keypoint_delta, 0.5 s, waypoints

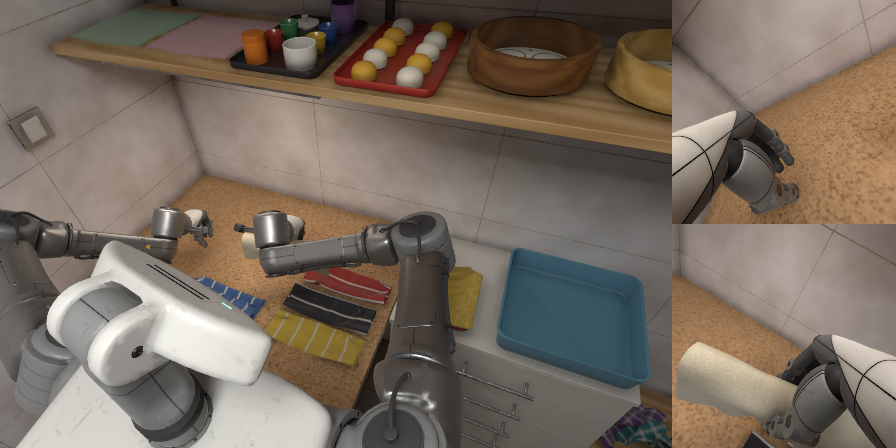R -183 824 771, -14 99 10, 35 -4 94, 22, tips 14 20 134, 26 60 136, 6 56 135, -11 60 130. L -456 901 892, 0 100 10, 0 10 -100, 22, tips 15 -32 134, 26 -70 135, 6 -70 135, -11 -44 71. Base. Camera 1806, -4 69 72, 100 5 0

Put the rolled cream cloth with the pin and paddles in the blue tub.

R500499500504500513494501485t502521496i497487496m500497498r500500500 L500500500t500500500i500500500m501500500r500500500 B499491501
